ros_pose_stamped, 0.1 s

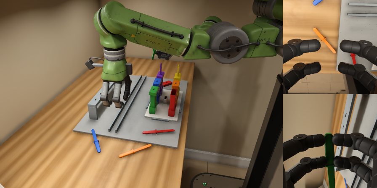R 472 -89 235, 91 -2 -41, -41 -16 -90, 8, tips 18 -13 129, 18 11 130, -18 13 130, -18 -12 130. L 513 298 179, 0 0 -100, -1 -100 0, 24, tips 18 20 131, 18 -20 130, -18 -20 130, -18 20 131. Base. Camera 297 865 549, 21 -85 -49, -97 -24 0
right_pose: {position: {x: 0.4724, y: -0.0887, z: 0.2349}, orientation: {x: -0.634, y: 0.549, z: -0.421, w: 0.345}}
right_gripper: {position: 0.0077}
right_thumb: {thumb_x: 0.0184, thumb_y: -0.0128, thumb_z: 0.1292}
right_index: {index_x: 0.0184, index_y: 0.0109, index_z: 0.1296}
right_middle: {middle_x: -0.0184, middle_y: 0.0127, middle_z: 0.1299}
right_ring: {ring_x: -0.0184, ring_y: -0.0122, ring_z: 0.1302}
left_pose: {position: {x: 0.5126, y: 0.2980, z: 0.1794}, orientation: {x: -1.000, y: 0.004, z: 0.001, w: 0.000}}
left_gripper: {position: 0.0238}
left_thumb: {thumb_x: 0.0183, thumb_y: 0.0199, thumb_z: 0.1306}
left_index: {index_x: 0.0184, index_y: -0.0199, index_z: 0.1301}
left_middle: {middle_x: -0.0184, middle_y: -0.0202, middle_z: 0.1305}
left_ring: {ring_x: -0.0184, ring_y: 0.0200, ring_z: 0.1309}
base: {forward: 0.0000, left: 0.0000, turn_left: 0.000}

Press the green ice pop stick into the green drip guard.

right_pose: {position: {x: 0.4672, y: -0.0530, z: 0.2344}, orientation: {x: -0.699, y: 0.403, z: -0.518, w: 0.285}}
right_gripper: {position: 0.0000}
right_thumb: {thumb_x: 0.0184, thumb_y: -0.0091, thumb_z: 0.1270}
right_index: {index_x: 0.0184, index_y: 0.0025, index_z: 0.1249}
right_middle: {middle_x: -0.0184, middle_y: 0.0033, middle_z: 0.1248}
right_ring: {ring_x: -0.0184, ring_y: -0.0022, ring_z: 0.1244}
left_pose: {position: {x: 0.5126, y: 0.2982, z: 0.1794}, orientation: {x: -1.000, y: 0.004, z: 0.001, w: 0.000}}
left_gripper: {position: 0.0240}
left_thumb: {thumb_x: 0.0183, thumb_y: 0.0195, thumb_z: 0.1307}
left_index: {index_x: 0.0184, index_y: -0.0206, index_z: 0.1297}
left_middle: {middle_x: -0.0184, middle_y: -0.0210, middle_z: 0.1304}
left_ring: {ring_x: -0.0184, ring_y: 0.0206, ring_z: 0.1303}
base: {forward: 0.0000, left: -0.0001, turn_left: 0.000}
